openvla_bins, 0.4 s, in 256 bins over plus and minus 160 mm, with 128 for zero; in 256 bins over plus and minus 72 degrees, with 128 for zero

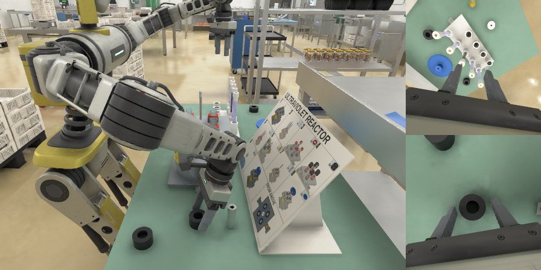R -8 209 686, -34 87 36, -23 -44 86, 67. L 80 -348 1104, 0 89 45, -62 -35 70, 44. Base. Camera 523, 1 -89 -45

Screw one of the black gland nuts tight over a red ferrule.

128 128 128 128 128 128 31 128 128 128 128 128 128 102 128 128 128
